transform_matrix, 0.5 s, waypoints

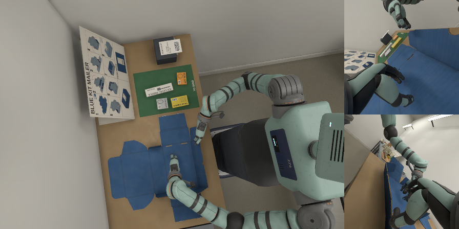R 361 -126 75, 20 32 -93, 48 79 38, 25, tips 13 13 90, 13 66 91, 5 36 63. L 493 -21 28, -1 -1 -100, 2 100 -1, 40, tips 12 -13 104, 17 -66 105, 3 -65 105. Base. Camera 516 -93 1209, -5 -15 -99, -98 18 2
right matrix: -0.851 0.485 0.201 0.361 0.525 0.790 0.317 -0.126 -0.006 0.375 -0.927 0.075; gripper: 0.025; thumb: 0.013 0.013 0.090; index: 0.013 0.066 0.091; middle: 0.005 0.036 0.063
left matrix: -1.000 0.019 -0.007 0.493 0.020 1.000 -0.015 -0.021 0.007 -0.015 -1.000 0.028; gripper: 0.040; thumb: 0.012 -0.013 0.104; index: 0.017 -0.066 0.105; middle: 0.003 -0.065 0.105
base: 0.000 0.000 0.000

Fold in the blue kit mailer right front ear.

right matrix: -0.812 0.488 0.322 0.349 0.584 0.674 0.452 -0.133 0.003 0.555 -0.832 0.046; thumb: 0.013 0.012 0.090
left matrix: -1.000 0.018 -0.003 0.491 0.018 1.000 -0.016 -0.019 0.003 -0.016 -1.000 0.000
